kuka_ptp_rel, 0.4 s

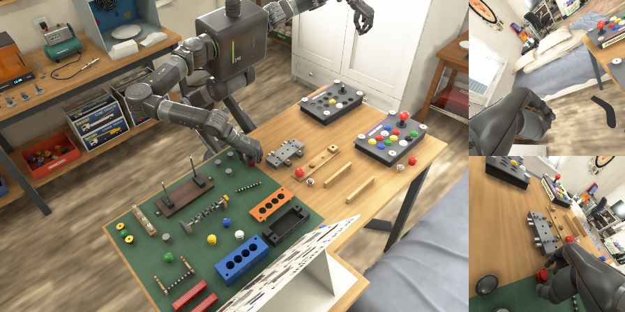R joints 88 75 -85 103 99 -50 -22, 493 -323 827, 0 0 -100, 71 71 0, 22, tips 15 21 125, 15 73 126, 6 43 74, -10 40 66, -22 39 59. L joints 141 101 -101 125 77 -91 38, 368 462 993, 0 0 -100, -95 -31 0, 0, tips 12 -44 121, 24 -47 125, 7 -54 126, -10 -42 61, -22 -40 55. Torso joints 194. Base. Camera 1192 -866 1735, -59 40 -70, 63 77 -10

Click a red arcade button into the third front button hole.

R: GRIP(13.3)
R: SET_thumb({thumb_x -0.6, thumb_y 4.6, thumb_z 0.0})
R: SET_index({index_x 0.2, index_y -7.8, index_z -0.4})
L: GRIP(0.4)
